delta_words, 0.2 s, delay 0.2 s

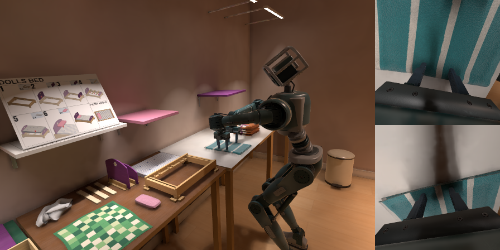R 320 559 1576, -6 99 -9, 79 -1 -61, 55. L 223 557 1449, 7 99 7, 79 -1 -61, 55. Base. Camera 1362, -2 25 97, 100 7 0

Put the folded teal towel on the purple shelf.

R down 9 tipaway 0 L down 10 tipaway 0 B500500500
